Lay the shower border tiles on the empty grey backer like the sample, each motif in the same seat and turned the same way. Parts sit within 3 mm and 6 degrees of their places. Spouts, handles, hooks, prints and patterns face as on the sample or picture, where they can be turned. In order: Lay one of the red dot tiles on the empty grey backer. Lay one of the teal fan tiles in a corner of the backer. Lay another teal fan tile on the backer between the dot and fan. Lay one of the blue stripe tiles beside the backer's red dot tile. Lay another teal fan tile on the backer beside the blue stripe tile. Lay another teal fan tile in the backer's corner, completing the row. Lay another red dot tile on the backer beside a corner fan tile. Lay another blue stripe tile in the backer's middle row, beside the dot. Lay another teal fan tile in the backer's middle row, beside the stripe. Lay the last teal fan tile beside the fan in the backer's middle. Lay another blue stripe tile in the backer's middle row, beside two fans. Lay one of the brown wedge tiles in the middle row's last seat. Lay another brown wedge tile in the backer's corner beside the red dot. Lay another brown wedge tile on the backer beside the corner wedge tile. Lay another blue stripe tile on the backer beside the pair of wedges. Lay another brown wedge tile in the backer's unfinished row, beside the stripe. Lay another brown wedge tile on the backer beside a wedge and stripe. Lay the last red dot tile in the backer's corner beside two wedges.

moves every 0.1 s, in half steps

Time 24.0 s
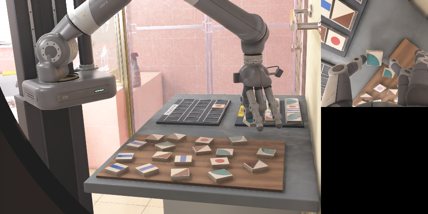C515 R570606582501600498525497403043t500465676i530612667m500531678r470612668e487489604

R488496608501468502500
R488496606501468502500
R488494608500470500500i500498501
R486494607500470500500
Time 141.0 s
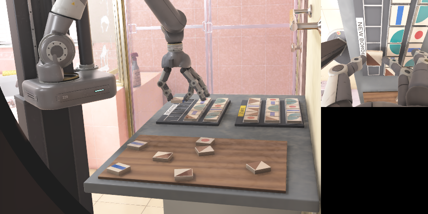C515 R512602653502600499595498468042t500465676i530606670m500531678r470606670e450459624

R527500600502496499500
R530500601
R530502601500496500500e529528550
R526506599e528530553
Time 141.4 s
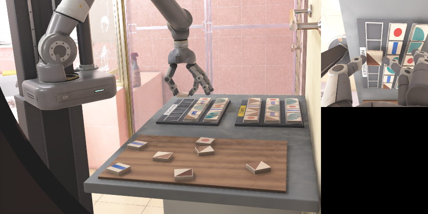C515 R519602675501600498596498470042t500465676i530606670m500531678r470606670e457465634

R524514591502496499500
R522520576
R512526547502498499500
R504526522
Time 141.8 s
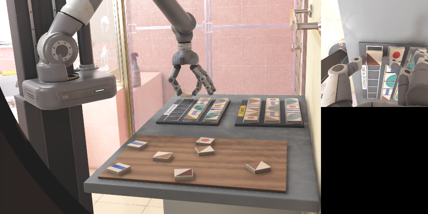C515 R522608689501600499596498472042t500465676i530606670m500531678r470606670e464472643

R503514505
hold
R499500498
hold
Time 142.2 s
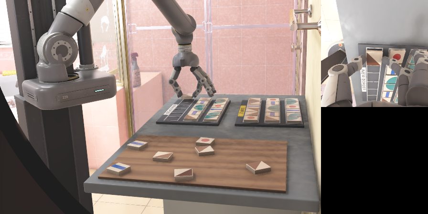C515 R523609690502600499596498472042t500465676i530606670m500531678r470606670e465473644

hold
hold
R500502500500498500500
R502506499
R502510499
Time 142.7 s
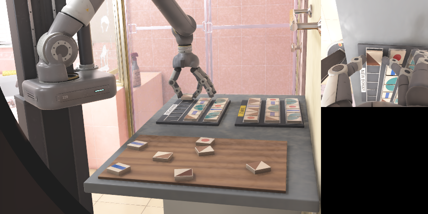C515 R523610689502600499596498473042t500465676i530606670m500531678r470606670e465473644

R502514499
R500512500
R500508500
R500506500
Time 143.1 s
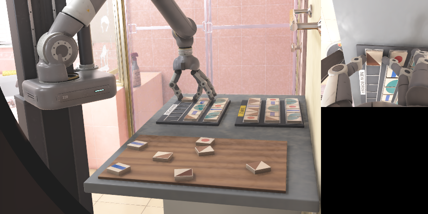C515 R523612689502600499596498473042t500465676i530606670m500531678r470606670e466474645

R499504498
R497502499
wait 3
Rt500502499m500497499
Rt500499500m500499500
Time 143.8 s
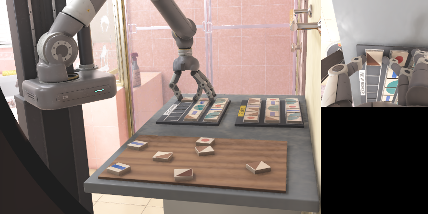C515 R523613689502600499596498473042t500465676i530606670m500531678r470606670e467475645

Rt500498500m500502500
Rt500497500m500503500
Rt500496500m500504500
Rt500497500
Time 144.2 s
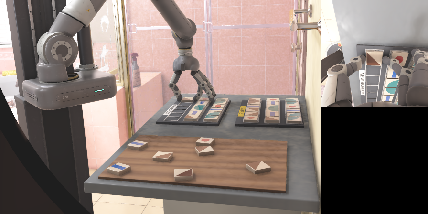C515 R523613689502600499596498473048t500462676i530606670m500534678r470606670e467475645

Rt500499500i500509494m500503500r500509494
Ri500514491r500514491
Ri500515490r500515490
hold
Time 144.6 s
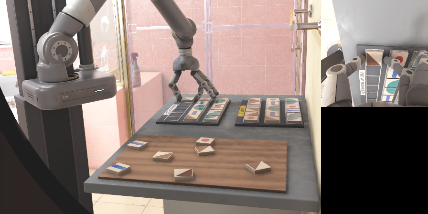C515 R523613689502600499596498473052t500461676i530619662m500537678r470619662e467475645

Ri500505496r500505496
Ri500503497r500503497
Ri500502498
R500492500
R500476500i500503497r500503497
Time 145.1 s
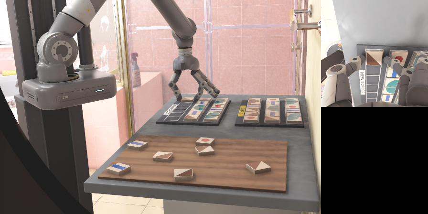C515 R523611689502600499596498473052t500461676i530622659m500537678r470621660e466474645

R501462484r500504496
R502456454500498500500
R501462424500494500500r500505496
R500476404500492500500
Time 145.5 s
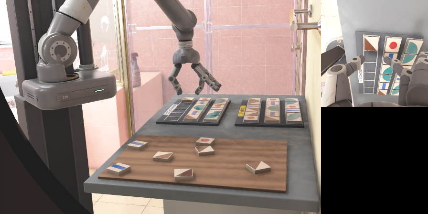C515 R523604680502600500597498475052t500461676i530622659m500537678r470622659e462468638

R503488396500492500500r500503497
R504494394498492501500
R502498394498490501500
R502500394500490500500
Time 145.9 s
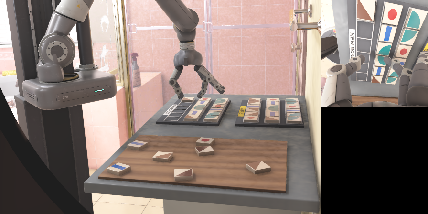C515 R524602654503600500599497483052t500461676i530622659m500537678r470625657e459464626

R501500393500492500500
R503498392498492501500
R501498393498492501500
R501500393498492501500
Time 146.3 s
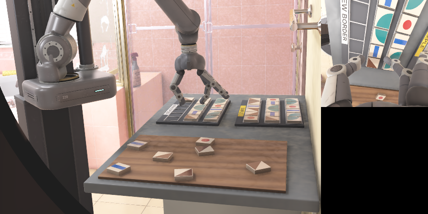C515 R524602631502600500599498489052t500461676i530622659m500537678r470625656e456461616

R503500392500492500500
R502500394500492500500
R502500394498490501500
R504500394498490501500
